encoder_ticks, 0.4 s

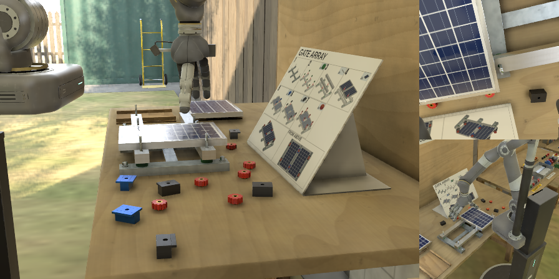R joints -2 19 29 127 -27 44 -55, 427 192 127, 0 -1 -100, 8 100 -1, 152, tips 0 -114 161, 30 112 164, 0 112 164, -30 112 164. Torso joints 803. Base. Camera 498 -1068 348, -2 97 -25, 100 2 -1
2030,2265,2378,3490,1743,2547,1419,152,0,-114,161,30,112,164,0,112,164,-30,112,164,803,0,0,2048

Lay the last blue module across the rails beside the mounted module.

1828,2363,2324,3337,1716,2605,1764,152,0,-114,162,30,112,164,0,112,164,-30,112,164,803,0,0,2048
